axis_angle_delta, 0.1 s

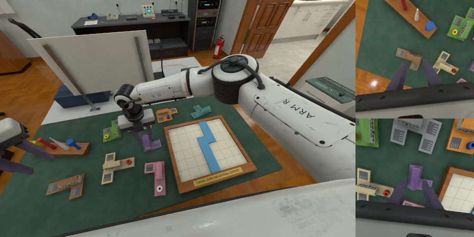R 455 94 839, 0 0 -100, 17 -99 0, 46. L 350 411 949, 0 0 -100, 61 -79 0, 46. Base. Camera 145 -13 1342, 62 -11 -77, -17 -99 0

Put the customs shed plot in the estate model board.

right position: 0.1 0.0 -0.2; rotation: 0.69 -0.68 -0.23 0.1
